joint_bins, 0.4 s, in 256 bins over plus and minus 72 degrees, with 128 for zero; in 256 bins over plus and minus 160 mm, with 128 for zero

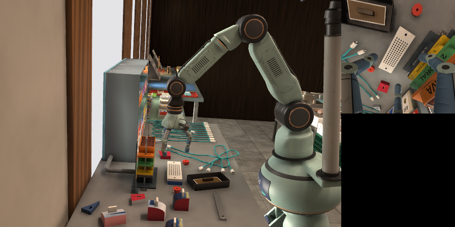R joints -2 19 110 0 42 1, 435 18 117, -1 1 -100, 100 1 -1, 99, tips 0 -58 146, 50 29 147, -50 29 146. Torso joints 245. Base. Camera 468 1254 577, -1 -97 -25, -100 0 7

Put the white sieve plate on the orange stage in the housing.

128 137 130 128 117 128 180 128 128 128 128 128 128 128 128 128 128 128 128 128
